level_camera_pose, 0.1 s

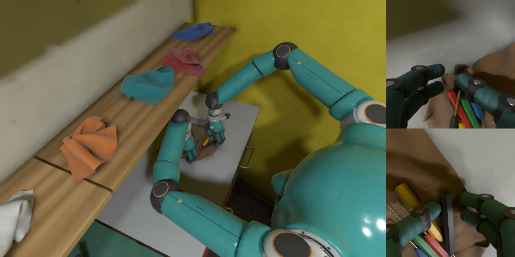R 40 818 717, -1 100 -1, 60 -1 -80, 22, tips 0 -20 146, 12 19 147, -12 19 147. L -81 794 611, 3 100 4, -64 -1 77, 13, tips 0 15 146, 12 -15 146, -12 -15 146. Base. Camera 1659, -5 71 70, 100 7 0
R510704429499600499560499420022t500500500i500500500m500500500 L480699403503600504436499577013t500500500i500500500m500500500 B500500500

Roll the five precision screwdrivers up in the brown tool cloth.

R511705428499600499559500419022 Lm500501500
